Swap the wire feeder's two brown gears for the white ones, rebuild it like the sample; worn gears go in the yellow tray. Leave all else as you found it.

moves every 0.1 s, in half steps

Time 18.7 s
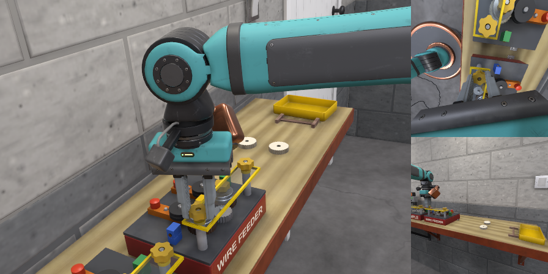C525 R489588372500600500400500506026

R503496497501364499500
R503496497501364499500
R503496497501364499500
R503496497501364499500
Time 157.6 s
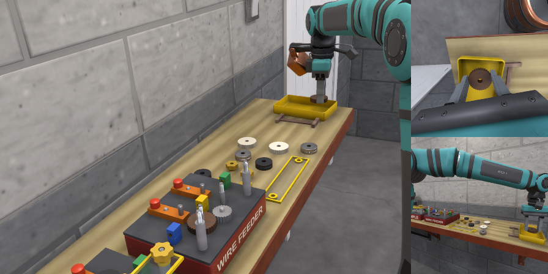C525 R577605530500600499466500406048

hold
hold
hold
R500508497
R500520497
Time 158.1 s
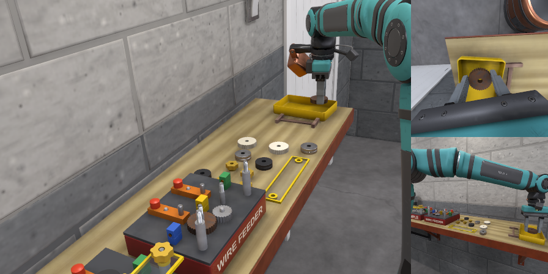C525 R578606530500600500466500406048

R500534497
R500540497
R500536497
R500528497
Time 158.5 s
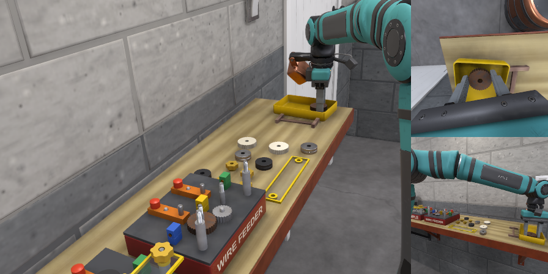C525 R577613530500600500466500406048

hold
hold
R501498499
hold
hold
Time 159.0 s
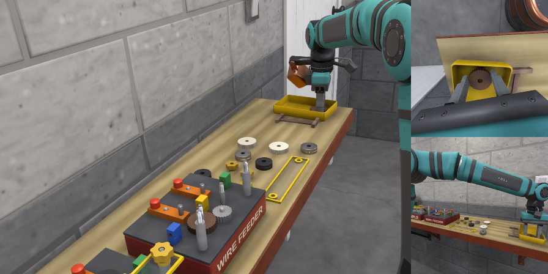C525 R577615530500600500466500406048

R500498497500500500510
hold
hold
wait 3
R501478499
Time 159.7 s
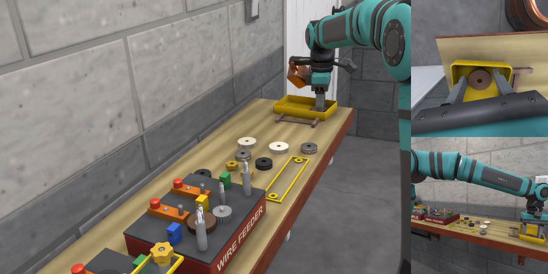C525 R577615530500600500466500406058

R499458496
R491436484
R477430464
R456440432
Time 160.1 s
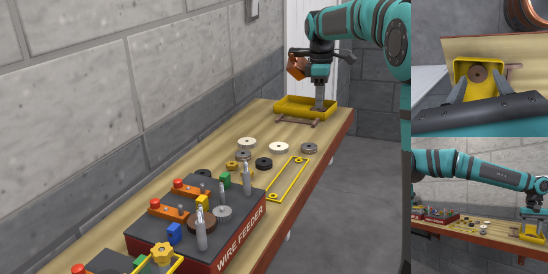C525 R576606528500600500466500406058

R436460404501498501504
R421480385
R416492379
R416496379
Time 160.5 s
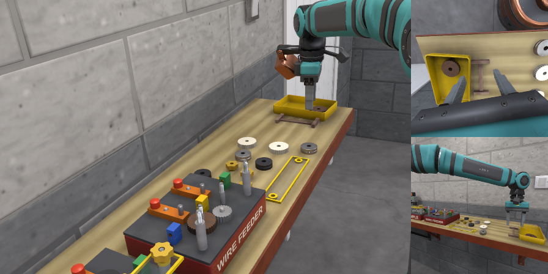C525 R563602511500600501466501406062

R417498378
R417498378
R417500378499498501500
R420512383
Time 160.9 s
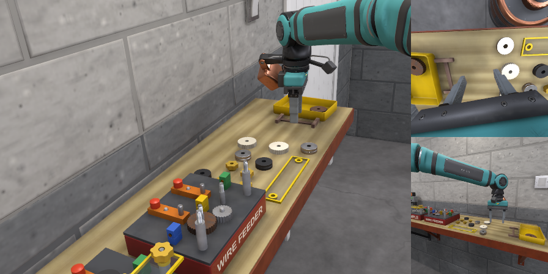C525 R551602493500600501467501406062

R428524395
R448538423
R469542455
R488532481
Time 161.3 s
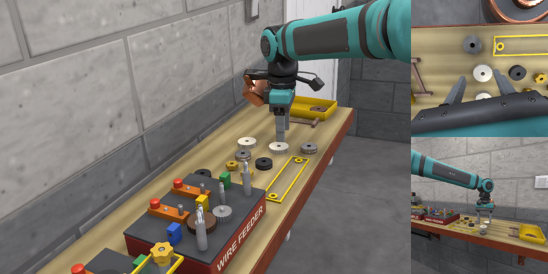C525 R539607475500600500467500405062

hold
R500500497500500500500
hold
hold
R500512497
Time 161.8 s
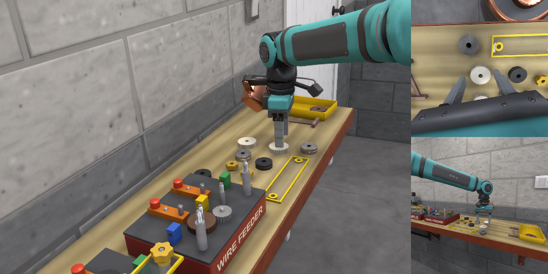C525 R538609475500600500467500405062

R497524497
R497532497
R497528497
R500518497
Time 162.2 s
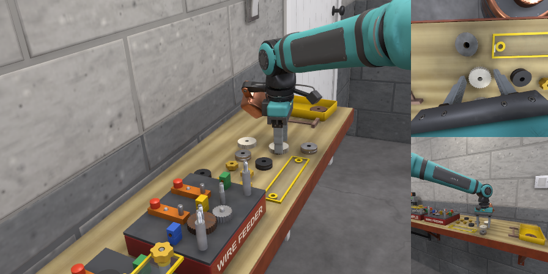C525 R538614475500600500467500405062

hold
hold
R501496499500500500460
R501496499500500500460
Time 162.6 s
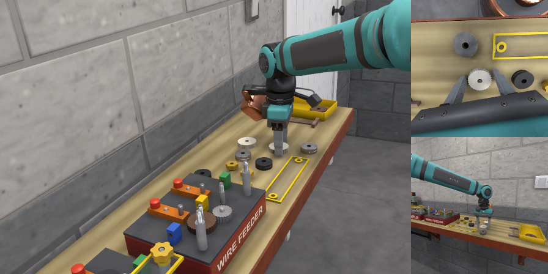C525 R538616475500600500467500405050

R501498499500500500460
R500498497500500500490
R500498497500500500490
R500498497500500500490
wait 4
R501478499501498501500
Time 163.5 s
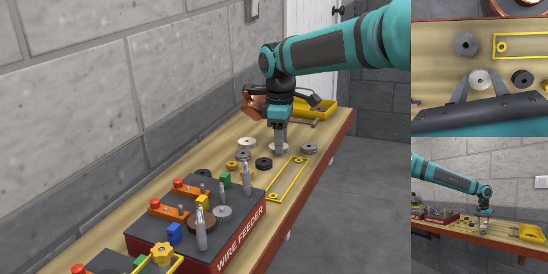C525 R538616475500600500467500405047

R502452496
R496414487500492500500
R490388477500488500500
R479374457500480500500
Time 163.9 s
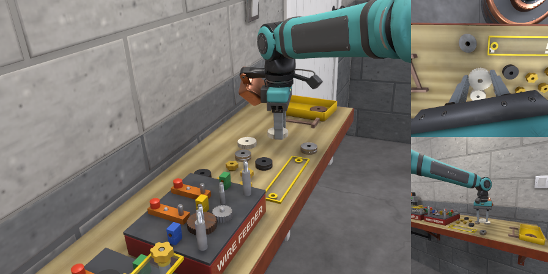C525 R537604473500600500471500404047

R470374438500474500500
R457388415500466500500
R448404399500462500500
R440426384500460500500
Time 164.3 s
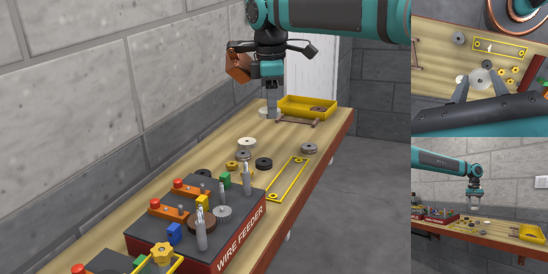C525 R529583458500600501492501400047

R437442376499458501500
R435460370499456501500
R432472367499454501500
R431482365499454501500
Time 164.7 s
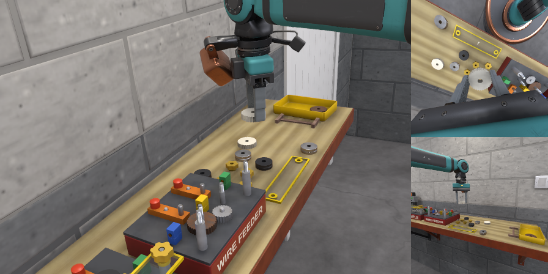C525 R517576436500600501518501402047

R431490365499456501500
R431502365499460501500
R433516368497464500500
R438542380497470500500
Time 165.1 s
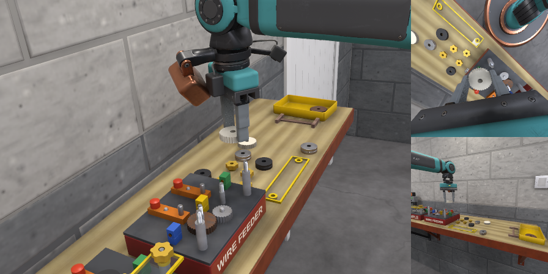C525 R505576414500600501541501409047

R449564400499476501500
R466574433499484501500
R483566464499490501500
R493542487
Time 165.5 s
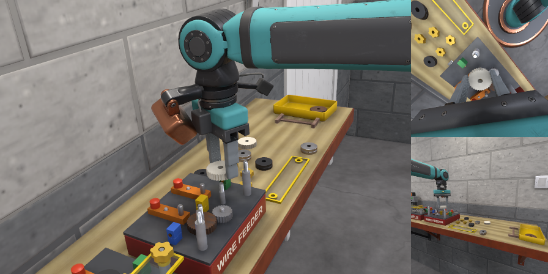C525 R500588403500600500550500413047

R499520496499498501500
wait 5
R503498500
hold
hold
hold
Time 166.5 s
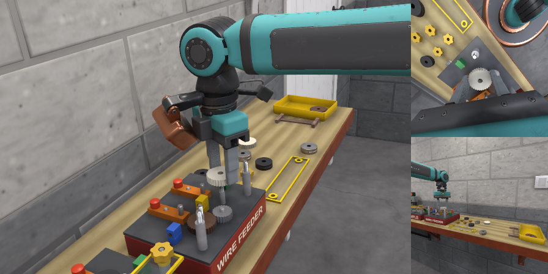C525 R499589403500600500550500413047

R500508500
R500518500
R501528499
R503532500
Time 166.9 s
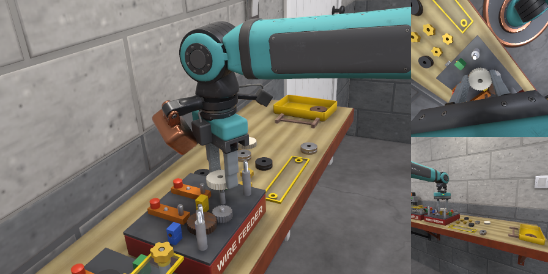C525 R499592403500600500550500413047

R503530500
R503526500
R501516499
hold
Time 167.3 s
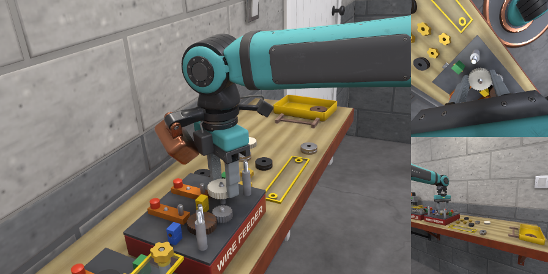C525 R499596403500600500550500413047

hold
R501504499
R502502496
hold
R500502494
R502504496
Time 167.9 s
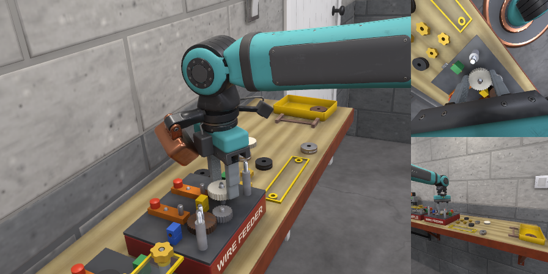C525 R499597403500600500550500413047

R501502499
hold
hold
hold
R503510500
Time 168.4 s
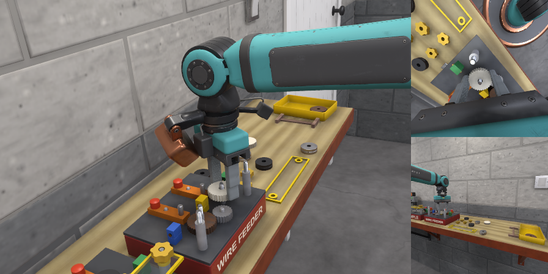C525 R499597403500600500550500413047

R501522501
R501530501
R500526500
R501516499
